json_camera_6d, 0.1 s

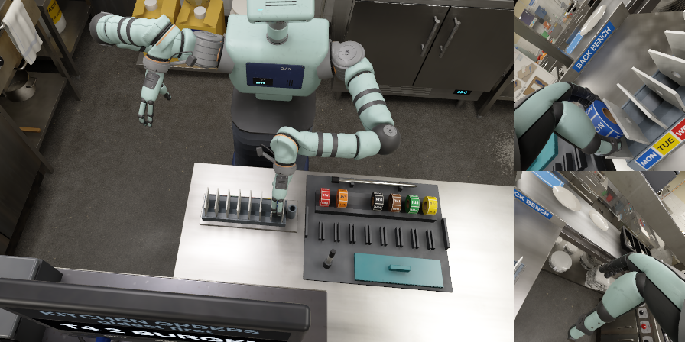R -262 -162 1115, 0 50 87, -45 77 -44, 81, tips 13 -10 103, 18 89 104, 3 90 105. L 63 93 1268, 1 50 86, 10 -86 50, 52, tips 13 -8 104, 19 -72 105, 5 -73 105. Base. Camera 1249, 0 -50 -87
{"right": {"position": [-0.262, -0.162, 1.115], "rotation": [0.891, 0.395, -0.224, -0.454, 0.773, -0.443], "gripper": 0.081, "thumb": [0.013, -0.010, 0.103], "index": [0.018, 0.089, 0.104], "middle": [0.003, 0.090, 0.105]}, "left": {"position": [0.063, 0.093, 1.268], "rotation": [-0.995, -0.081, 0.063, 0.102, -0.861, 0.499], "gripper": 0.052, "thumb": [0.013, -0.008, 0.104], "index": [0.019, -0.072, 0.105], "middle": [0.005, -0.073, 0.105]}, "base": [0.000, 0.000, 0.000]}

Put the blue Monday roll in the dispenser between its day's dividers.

{"right": {"position": [-0.261, -0.162, 1.115], "rotation": [0.891, 0.396, -0.223, -0.454, 0.773, -0.443], "gripper": 0.081, "thumb": [0.013, -0.010, 0.103], "index": [0.018, 0.089, 0.104], "middle": [0.003, 0.090, 0.105]}, "left": {"position": [0.063, 0.104, 1.287], "rotation": [-0.995, -0.079, 0.067, 0.102, -0.862, 0.497], "gripper": 0.037, "thumb": [0.013, -0.027, 0.102], "index": [0.019, -0.063, 0.105], "middle": [0.006, -0.063, 0.103]}, "base": [0.000, 0.000, 0.000]}
